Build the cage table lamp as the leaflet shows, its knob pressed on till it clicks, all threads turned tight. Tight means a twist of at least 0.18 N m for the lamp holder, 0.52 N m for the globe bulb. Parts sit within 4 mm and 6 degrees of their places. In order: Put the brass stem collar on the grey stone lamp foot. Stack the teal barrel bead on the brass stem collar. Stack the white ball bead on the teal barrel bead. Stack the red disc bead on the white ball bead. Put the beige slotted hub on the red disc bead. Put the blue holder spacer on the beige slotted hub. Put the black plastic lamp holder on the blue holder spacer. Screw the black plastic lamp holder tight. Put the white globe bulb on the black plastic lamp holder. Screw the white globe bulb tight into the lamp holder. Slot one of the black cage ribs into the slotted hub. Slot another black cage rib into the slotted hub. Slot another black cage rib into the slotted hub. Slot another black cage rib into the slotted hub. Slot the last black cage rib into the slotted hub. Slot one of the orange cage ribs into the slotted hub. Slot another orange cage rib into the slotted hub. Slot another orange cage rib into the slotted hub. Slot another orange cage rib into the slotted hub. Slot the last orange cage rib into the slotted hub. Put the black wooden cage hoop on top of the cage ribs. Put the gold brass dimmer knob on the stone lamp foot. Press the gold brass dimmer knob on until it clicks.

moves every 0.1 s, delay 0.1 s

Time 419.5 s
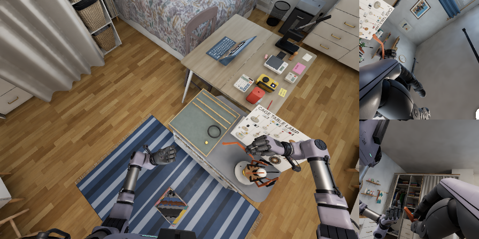C568 R582658273415550484449424539000t515539624i521554625m505553625r488543555l472540551e619625202 L488650273515402490407490465009t515471624i522437626m505457574r489460566l473462559e440653199 E505569

R548519499488504487500
R548519498486504486500
R547519497485505485500
R547520495482506484500
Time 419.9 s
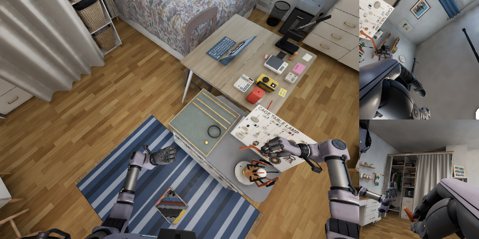C568 R604666272424562479439443555000t515539624i521554625m505553625r488543555l472540551e622620207 L488650273515402490407490465009t515471624i522437626m505457574r489460566l473462559e440653199 E505569

R546519494480507484500
R541517493480507484500
R536515493481506485500
R527512494485505488500t504525489i499484493l500501500
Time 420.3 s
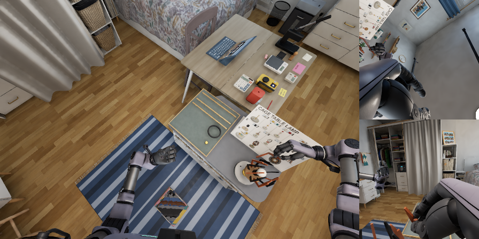C568 R624674269436570468436475573000t515539624i521554625m505553625r488543555l472540551e623618213 L488650273515402490407490465009t515471624i522437626m505457574r489460566l473462559e440653199 E505569

R518508497490503491500
R509505498494501495500
hold
hold
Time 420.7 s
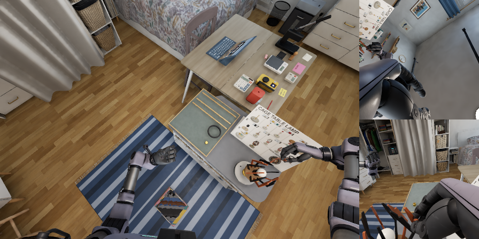C568 R633678267443572460439495579000t515539624i521553625m505553625r488543555l472541551e623617217 L488650273515402490407490465009t515471624i522437626m505457574r489460566l473462559e440653199 E505569

R500500500500500499500
R500500500
hold
R499501500
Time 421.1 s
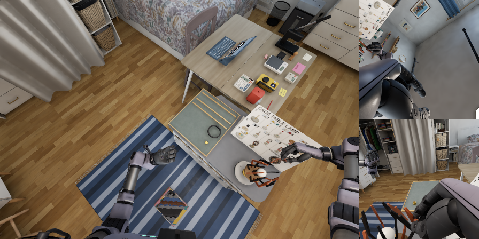C568 R633678267444572459438496579000t515539624i521553625m505553625r488543555l472541551e623617217 L488650273515402490407490465009t515471624i522437626m505457574r489460566l473462559e440653199 E505569

R494501496501500501500
R489501491502500502500
R485501486502500502500
R483502485503500502500
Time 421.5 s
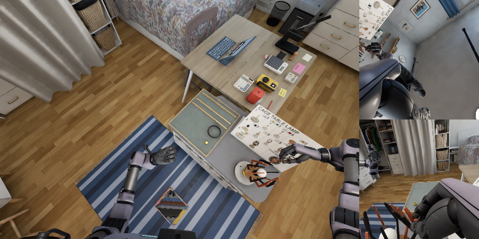C568 R630678265443572460438495579000t515539624i521553625m505552625r488543555l472541551e624617212 L488650273515402490407490465009t515471624i522437626m505457574r489460566l473462559e440654199 E505569

R483503486503500503500
R484504488502500503500
R490506493
R496507497
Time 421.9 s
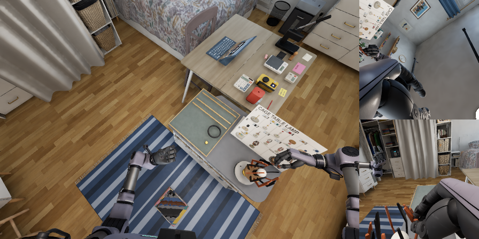C568 R623680259441571462438490578000t515539624i521553625m505552625r488543555l472541551e626615202 L488650273515402490407490465009t515471624i522437626m505457574r489460566l473462559e440653199 E505569

R499505499
hold
hold
hold
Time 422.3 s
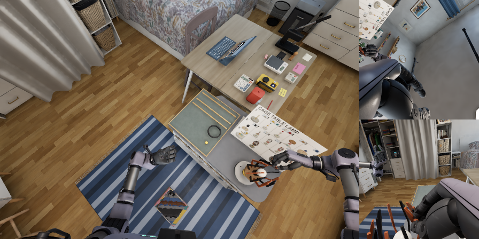C568 R622682258440571463438489578000t515539624i521553625m505552625r488543555l472541551e626616201 L488650273515402490407490465009t515471624i522437626m505457574r489460566l473462559e440653199 E505569

hold
hold
hold
R501500501
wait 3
R499500500
hold
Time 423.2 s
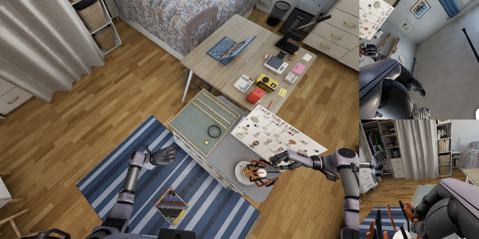C568 R622682259440571463438489578000t515539624i521553625m505552625r488543555l472541551e625616202 L488650273515402490407490465009t515471624i522437626m505457574r489460566l473462559e440653199 E505569

R499501500
R500503500
R500504500
R500504501
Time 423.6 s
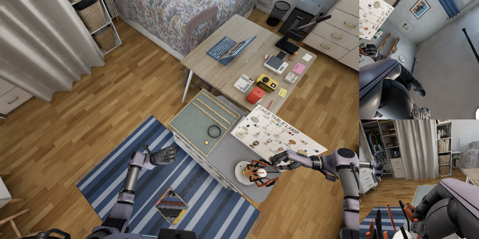C568 R622682259440571463438489578000t515539624i521553625m505552625r488543555l472541551e625616202 L488650273515402490407490465009t515471624i522437626m505457574r489460566l473462559e440653199 E505569

R500504500
R499505500
R500506500t502525489
R500506500
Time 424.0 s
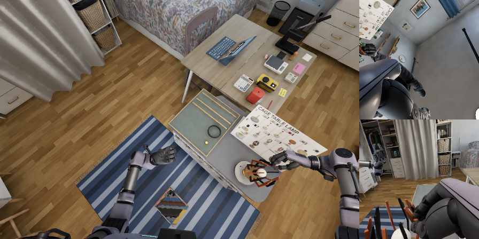C568 R622684259440571463439489578000t515539624i521553625m505552625r488543555l472541551e624618203 L488650273515402490407490465009t515471624i522437626m505457574r489460566l473462559e440653199 E505569

R500505500
hold
hold
hold
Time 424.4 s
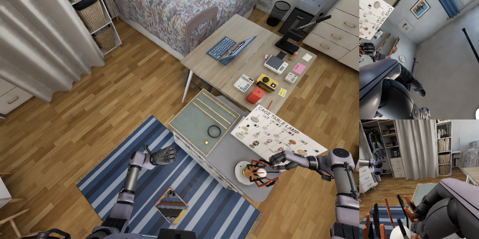C568 R622686259440571463438489578000t515539624i521553625m505553625r488543555l472541551e623619204 L488650273515402490407490465009t515471624i522437626m505457574r489460566l473462559e440653199 E505569

Rt502517494i499490496m500492496
Rt500504499i500498499m500498499
Rt500499500i500501500m500501500
R500500500
Rt500499500i500501500m500501500
hold
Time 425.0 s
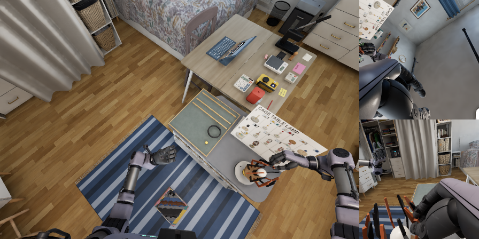C568 R622686259440571463438489578003t515537624i521555626m505554626r488543555l472541551e623619204 L488650273515402490407490465009t515471624i522437626m505457574r489460566l473462559e440653199 E505569

Rt500497500i500504500m500504500
Rt500495500i500505500m500506500r500498504l500498503
Rr500497506l501497505
Rt500499500m500503500r500497507l501498506
Rr500499506l500499505
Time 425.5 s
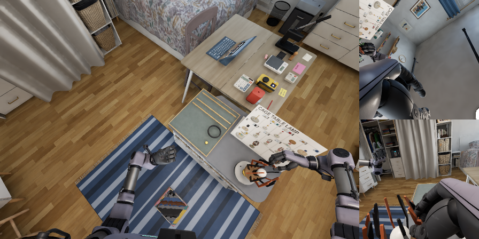C568 R622686259440571463438489578012t515532624i522560626m505560626r488541559l473539553e623619204 L488650273515402490407490465009t515471624i522437626m505457574r489460566l473462559e440653199 E505569

Rr500500505l500500504
hold
hold
hold
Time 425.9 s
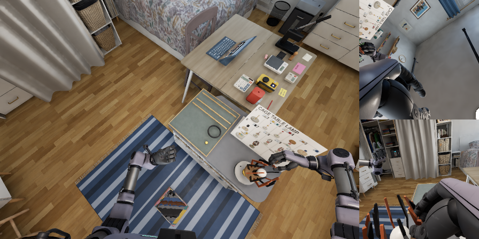C568 R622686259440571463438489578012t515533624i522561626m505561626r489540566l473538559e623619204 L488650273515402490407490465009t515471624i522437626m505457574r489460566l473462559e440653199 E505569

hold
R501500501
R504498503
R506495505
R509491507
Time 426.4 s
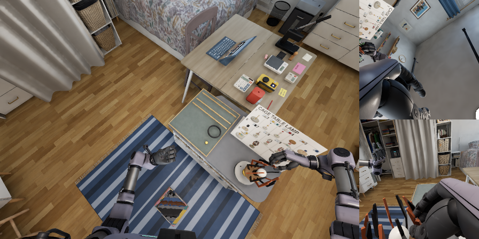C568 R623685260440571463439489578012t515533624i522561626m505561626r489540566l473538559e623619205 L488650273515402490407490465009t515471624i522437626m505457574r489460566l473462559e440653199 E505569

R511488508
R511483509
R510482508
R508484506
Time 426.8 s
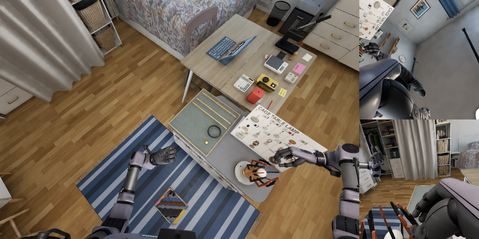C568 R627679263440571463439489578012t515533624i522561626m505561626r489540566l473538559e624617209 L488650273515402490407490465009t515471624i522437626m505457574r489460566l473462559e440653199 E505569

R506489504
R503494502
hold
hold
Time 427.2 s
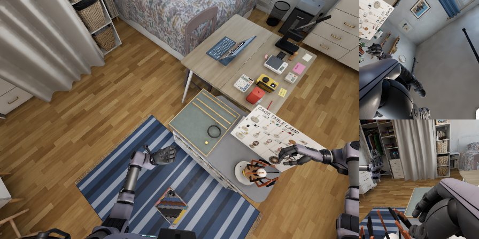C568 R629675264440571463439489578012t515533624i522561626m505561626r489540566l473538559e625615210 L488650273515402490407490465009t515471624i522437626m505457574r489460566l473462559e440653199 E505569

hold
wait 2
B505497500
B516489500
B529479499
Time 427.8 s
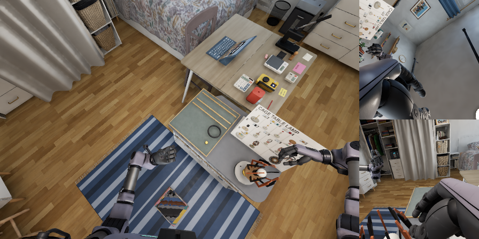C569 R630676265440571463439489578012t515533624i522561626m505561626r489540566l473538559e626615210 L488650273515402490407489465009t515471624i522437626m505457574r489460566l473462559e440653199 E505569

R503498504501500500500 B539472499
B542470499
B540472499
B532478499
